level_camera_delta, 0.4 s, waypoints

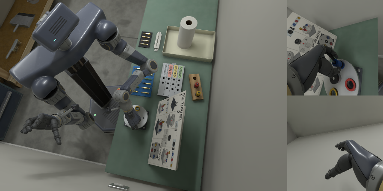R -386 654 92, 45 -50 -74, -40 -85 34, 96, tips 15 -12 123, 21 106 124, 4 106 125, -13 107 122, -28 104 102. L -139 1159 231, -1 100 0, -48 0 88, 31, tips 16 -23 124, 24 -69 125, 6 -70 125, -9 -40 63, -21 -38 58. Base. Camera 1271, -6 94 34, 100 6 0

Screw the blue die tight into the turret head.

R499500499t500500500r500500500 L501501499501469499487t500491499i500506500m500506500r499500503l500500501 B500500500
